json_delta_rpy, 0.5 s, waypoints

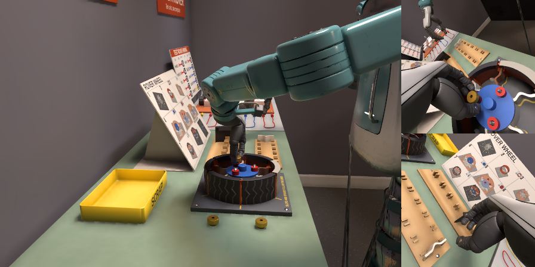R 381 -374 108, 0 0 -100, 94 34 0, 24, tips 15 27 124, 24 66 125, 6 66 125. L 450 25 78, 0 1 -100, 15 99 1, 28, tips 15 -25 124, 24 -68 126, 6 -68 125. Base. Camera 421 888 387, 13 -95 -27, -99 -13 -2

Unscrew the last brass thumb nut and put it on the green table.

{"right": {"position": {"x": -0.1, "y": -0.1, "z": -0.1}, "thumb": {"thumb_x": 0.1, "thumb_y": -0.1, "thumb_z": 0.0}, "index": {"index_x": 0.0, "index_y": 0.2, "index_z": 0.1}, "middle": {"middle_x": -0.1, "middle_y": -0.2, "middle_z": -0.2}}, "left": {"position": {"x": -0.5, "y": -0.9, "z": -0.6}, "rotation": {"roll": -0.4, "pitch": 0.1, "yaw": -61.9}, "thumb": {"thumb_x": 0.3, "thumb_y": 0.2, "thumb_z": 0.1}, "index": {"index_x": 0.0, "index_y": 0.1, "index_z": 0.0}, "middle": {"middle_x": 0.0, "middle_y": -0.3, "middle_z": 0.0}}, "base": {"forward": 0.1, "left": 0.0, "turn_left": 0.0}}
